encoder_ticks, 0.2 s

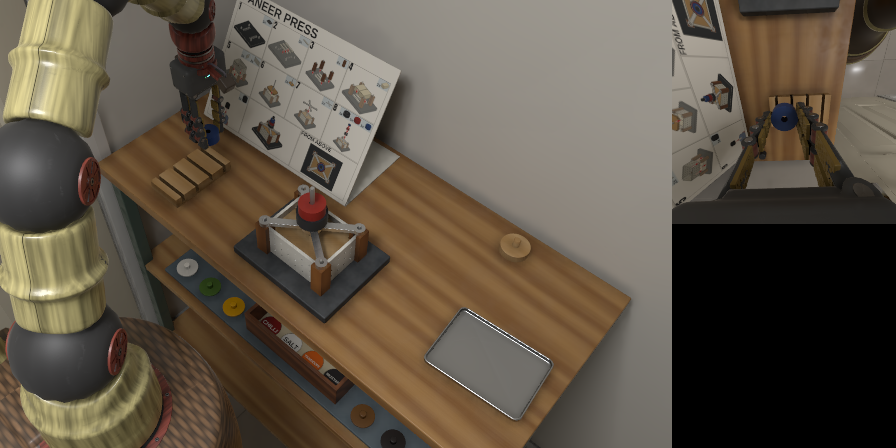R joints -36 20 32 82 0 45 -55, 523 365 136, 0 1 -100, -100 -3 0, 39. Torso joints 289. Base. Camera -51 -472 1081, 47 41 -78, 68 -73 3
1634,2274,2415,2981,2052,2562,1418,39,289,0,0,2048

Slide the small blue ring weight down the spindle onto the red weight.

1680,2215,2420,3033,2047,2570,1376,31,289,0,0,2048
